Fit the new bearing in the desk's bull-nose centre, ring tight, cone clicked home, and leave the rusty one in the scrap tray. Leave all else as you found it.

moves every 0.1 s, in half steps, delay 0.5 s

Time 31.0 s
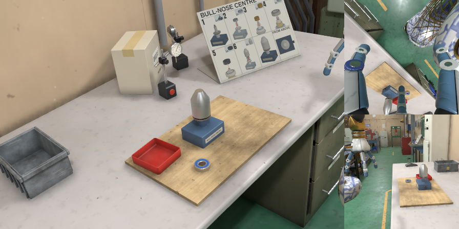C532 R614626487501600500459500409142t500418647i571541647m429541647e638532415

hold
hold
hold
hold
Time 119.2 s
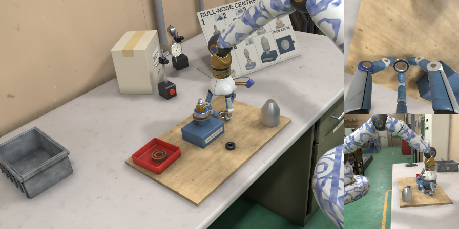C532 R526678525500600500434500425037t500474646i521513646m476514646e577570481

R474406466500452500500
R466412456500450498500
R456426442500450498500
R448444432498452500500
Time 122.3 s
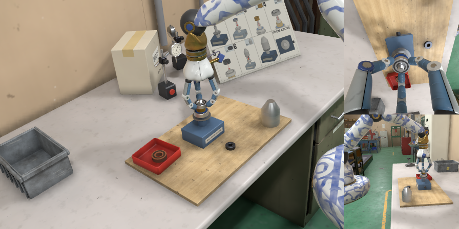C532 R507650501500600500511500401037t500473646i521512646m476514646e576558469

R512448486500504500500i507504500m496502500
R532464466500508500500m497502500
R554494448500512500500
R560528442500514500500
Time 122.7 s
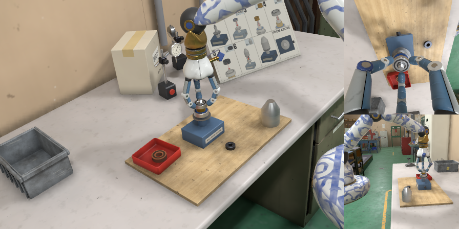C532 R507648501500600500511500401041t500471646i523513647m475515646e576558469

R556558446498518498500
R546580456498518498500
R534590466500518500500
R522592478500516500500e482520520
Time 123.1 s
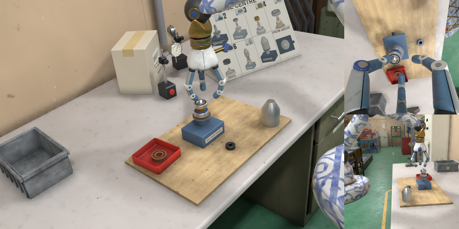C532 R512640495499600501507501400053t500466647i530517647m470517646e581551464

R512584486498514500500
R506562494498508500500
R504538498500504500500
R502518498
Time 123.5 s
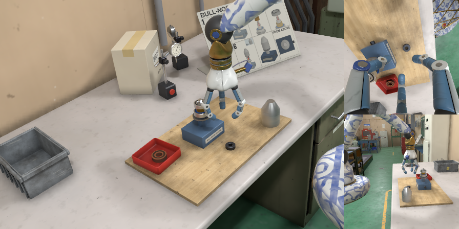C532 R523654484500600500494500400054t500465647i530518647m470517646e586545458

hold
hold
hold
hold
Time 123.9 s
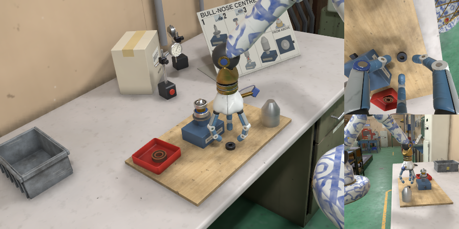C532 R526670482500600500485500401054t500465647i530518647m470517646e582550463

R500508500t500503500i498499500m502499500
R500518500t500505500i496497500m504498500
R500526500t500505500
R500530498t500501500i499499500m501499500
R500524498t500504499i494497499m505497499
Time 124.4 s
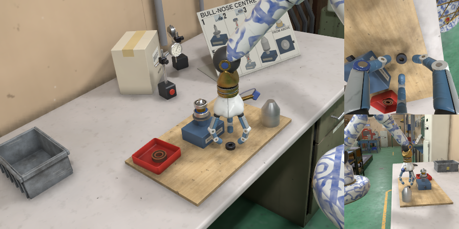C532 R526671482500600500485500401054t500465647i530518647m470517646e581551463

R500518500t500501500i498499500m501499500
Rt500503499i496498499m504498499
R500502500t500499501i501501501m499500501
hold
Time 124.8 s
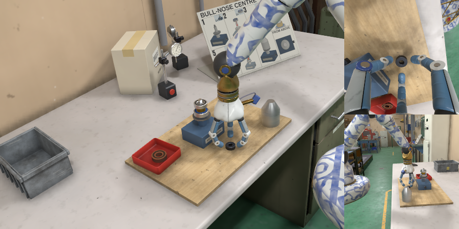C532 R526676482500600500485500401045t500470646i527515647m473516646e579553464

Ri502501501
Rt500502500i499499500m502499500
Rt500505500i496498500m504498500
hold
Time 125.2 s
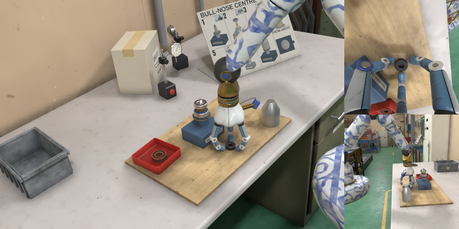C532 R526679481500600500485500401039t500472646i524514646m476514646e577555466

Rt500505500m504497500
Rt500505500i496498500m504497500
Rt500504500i496498500m504498500
Rt500501500i496497500
Rt500503499i498498499m504498499
R500502500500500500500t500507497i493496497m508495496
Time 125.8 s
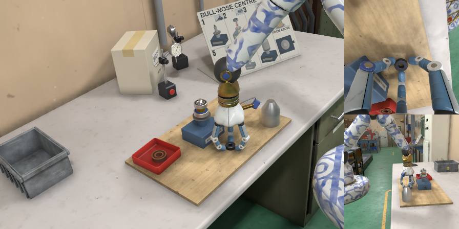C532 R526679481500600500485500401034t500476647i522513647m479512647e577555466

R500502500t500512495i489494494m513492493
R500500500i488494494m513492493
R500488498
R500474498500496500500
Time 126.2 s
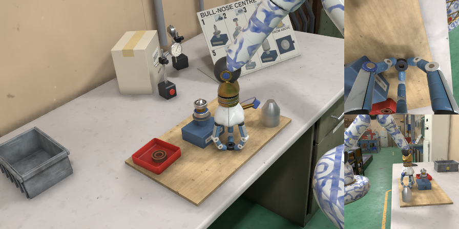C532 R526679482500600500485500401028t500478647i518511647m481511647e577555465

R500448500500480500500
R498426504500462500500m512492494
R494412508500444500500
R488406510500430498500
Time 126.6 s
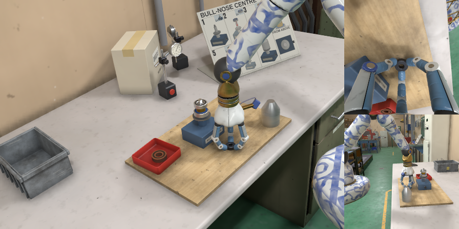C532 R526679482500600500485500401024t500480646i517510646m483510646e577555465

R480404518500420498500
R472410526500418500500
R460422540498418500500
R448442552500422498500
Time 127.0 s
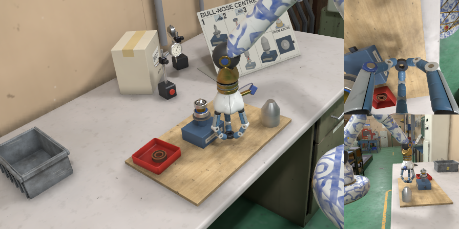C532 R525666482500600501505501400024t500480646i517510646m483510646e583550463

R440472558500434498500
R442496554500448500500
R458510540500466502500
R476512524500482502500
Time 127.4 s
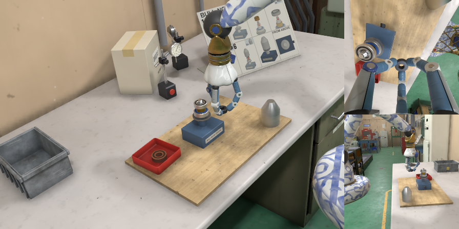C532 R520645487499600501560501420024t500480646i517510646m483510646e590547462

R488508512502492500500
hold
Rm511491494
hold
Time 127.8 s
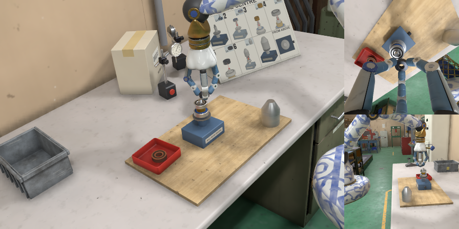C532 R509640498500600500589500455024t500480646i517510646m483510646e584556472

hold
R500506500
R500512502
R500518502
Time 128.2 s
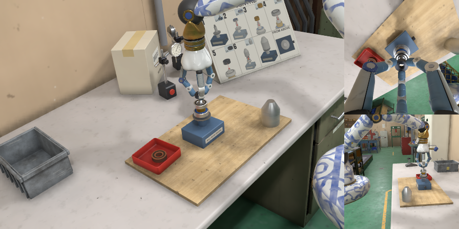C532 R506642501500600500592500460024t500480646i517510646m483510646e581560474

R500518500500508502500
R502510498500548502500
R502502500498592500500
R502502500498614500500
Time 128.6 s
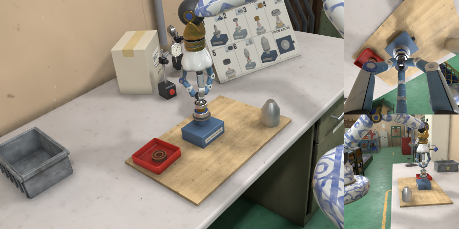C532 R506643501500600501592500460024t500480646i517510646m482510646e581560474

R502502498500618500500
R502502498500620500500
R500500498498618500500t500511495i490496495
R500502498498616500500
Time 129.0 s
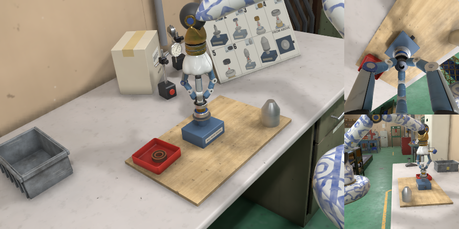C532 R507645501500600500579501438024t500480646i517509645m483510646e581560474

R502502498498618500500
R502500498498618500500
R500500498498618500500
R500500498498618500500
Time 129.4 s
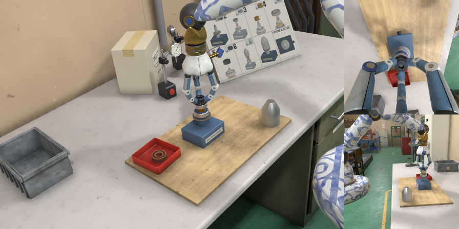C532 R507646501500600501501501400024t500479646i517509645m482510646e577557469

R500500498498616500500
R500500498498616500500
R500500496498618500500i491494496m513491493
R500500498498618500500
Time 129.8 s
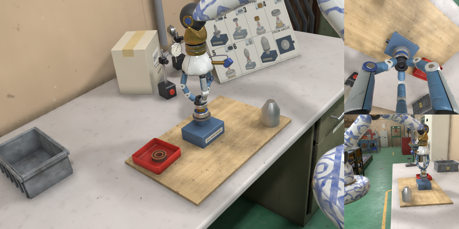C532 R507646501499600500423500436024t500480646i516510645m482510646e574555463

R500500498498616500500e488500486
R500500496498618500500
R500500498498618500500
R498500498500616500500
